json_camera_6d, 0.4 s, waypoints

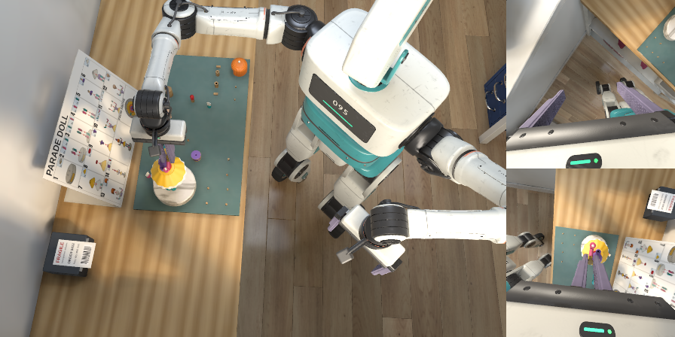R -234 -31 1218, -2 43 90, -100 -7 1, 13. L 237 185 1036, -2 33 94, -69 -69 23, 128. Base. Camera 1436, 2 -33 -94
{"right": {"position": [-0.234, -0.031, 1.218], "rotation": [-0.065, 0.899, -0.433, -0.998, -0.068, 0.009], "gripper": 0.013}, "left": {"position": [0.237, 0.185, 1.036], "rotation": [-0.727, 0.642, -0.243, -0.686, -0.690, 0.230], "gripper": 0.128}, "base": [0.000, 0.000, 0.000]}

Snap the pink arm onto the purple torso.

{"right": {"position": [-0.249, -0.017, 1.218], "rotation": [-0.065, 0.899, -0.433, -0.998, -0.068, 0.009], "gripper": 0.000}, "left": {"position": [0.237, 0.185, 1.036], "rotation": [-0.727, 0.642, -0.243, -0.686, -0.690, 0.230], "gripper": 0.128}, "base": [0.000, 0.000, 0.000]}
